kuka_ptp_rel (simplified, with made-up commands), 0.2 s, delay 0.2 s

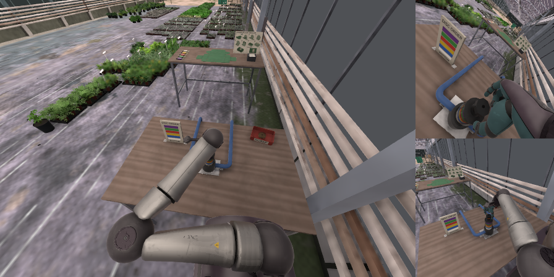R joints -92 79 -101 120 -83 -64 141, 464 192 194, 0 -1 -100, 100 8 0, 41, tips 15 9 124, 15 85 125, 6 44 74, -10 40 66, -21 39 60. Torso joints 745. Base. Camera 19 163 778, 66 5 -75, 8 -100 0

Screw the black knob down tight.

PTP_REL {A1 -0.33, A2 -2.14, A3 -4.53, A4 -1.03, A5 -4.33, A6 -2.84, A7 0.85}
GRIP(54.3)
SET_torso({t1 1.4})
